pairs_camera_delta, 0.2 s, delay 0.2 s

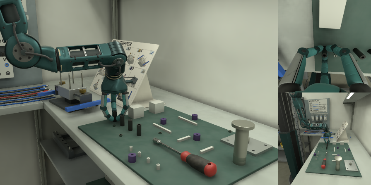R -88 86 979, 0 97 26, 16 26 -95, 10, tips 0 -13 152, 11 6 152, -12 7 152. Base. Camera 361, 0 -97 -26

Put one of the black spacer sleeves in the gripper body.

position x=+0 y=-12 z=-3 grip=-10 thumb thumb_x=+0 thumb_y=+6 thumb_z=-3 index index_x=-8 index_y=-5 index_z=-4 middle middle_x=+7 middle_y=-4 middle_z=-4
